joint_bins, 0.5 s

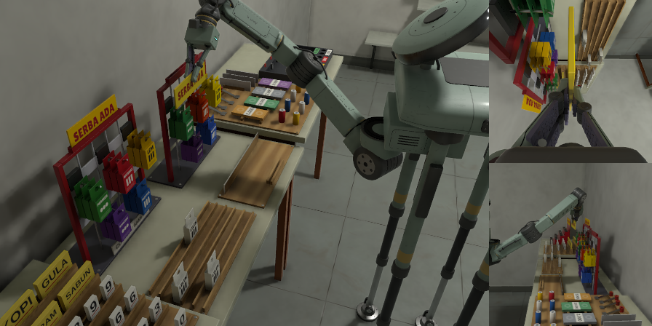R joints 40 119 -64 48 -41 102 -48, 783 50 1179, 8 70 -71, -99 11 0, 3. Torso joints 526. Base. Camera 369 1159 1729, 18 -79 -59, -97 -23 0

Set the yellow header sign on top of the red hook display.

114 134 124 105 125 136 123 1 128 128 128 128
